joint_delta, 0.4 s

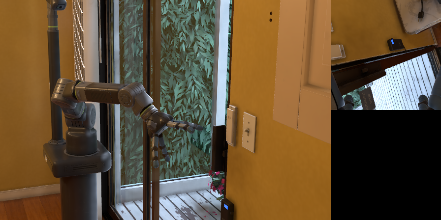R joints -60 -59 -101 63 135 -48 12, 196 -725 1057, 51 -54 -67, -5 76 -65, 150, tips 0 -113 127, 115 0 129, 0 113 129, -113 0 129. Camera -470 -2193 1585, 37 90 -24, 93 -38 1

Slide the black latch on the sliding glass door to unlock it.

R433411442455461568477500t500499500i500500500m500501500r499500499
